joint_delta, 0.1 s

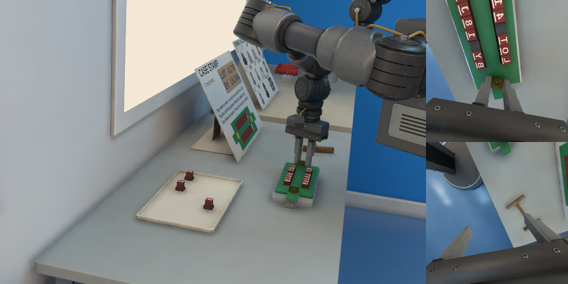R joints 127 30 -112 123 -70 25 70, 439 -200 252, 0 0 -100, 93 37 0, 104. L joints 97 1 -113 106 -66 0 112, 425 22 48, 0 0 -100, 99 14 0, 24. Torso joints 769. Camera -448 1227 561, 68 -66 -31, -68 -73 7

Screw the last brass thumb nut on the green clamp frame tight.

R499499500499500500499500 L519492472501532512177496
